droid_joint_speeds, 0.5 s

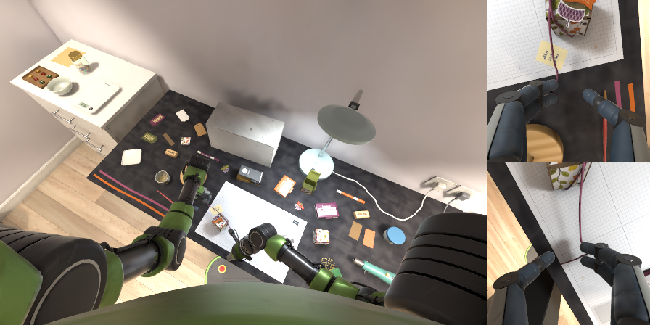R joints -48 -22 93 44 -62 75, 211 20 46, 16 13 -98, 65 -76 0, 38, tips 0 -30 143, 12 25 143, -12 25 143. L joints -7 8 65 -18 -110 -45, 399 193 47, -15 -14 -98, -69 72 0, 38, tips 0 30 143, 12 -24 143, -12 -24 143. Torso joints 778. Base. Head 0 62. Camera 97 0 1015, 47 0 -88, 0 -100 0

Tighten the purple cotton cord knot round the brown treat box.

[0.00, 0.00, 0.00, 0.00, 0.00, 0.00, 0.42, 0.000, -0.003, 0.001, 0.000, 0.009, 0.003, 0.000, 0.009, 0.003, 0.01, 0.00, 0.00, 0.00, 0.00, -0.01, 0.42, 0.000, 0.003, 0.001, 0.000, -0.009, 0.003, 0.000, -0.009, 0.003, 0.000, 0.000, 0.000, 0.000, 0.00, 0.00]
